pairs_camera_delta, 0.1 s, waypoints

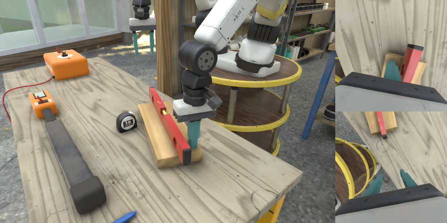R -108 -278 1008, 1 88 48, -96 14 -23, 60. L 76 96 655, 2 87 49, -96 15 -23, 0. Camera 453, -2 -87 -49

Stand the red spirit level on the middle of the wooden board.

R: position x=-11 y=-22 z=+34 rotation rx=+0.3 ry=+0.0 rz=+0.1 | L: position x=+1 y=+5 z=+4 rotation rx=+0.0 ry=-0.5 rz=+0.3
